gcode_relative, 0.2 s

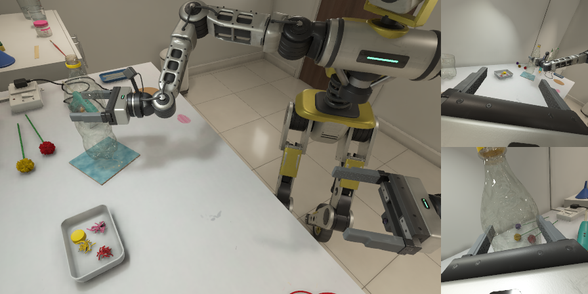R 353 -730 206, 33 -94 0, -94 -33 0, 88. L 537 -118 267, 5 -100 0, -100 -5 1, 110. Camera 818 -283 599, -72 -12 -69, -22 97 6

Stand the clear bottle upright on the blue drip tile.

T1 G91 G1 X-3.9 Y-7.2 Z-16.6 A-0.3 B-0.1 C-1.4 S86.9
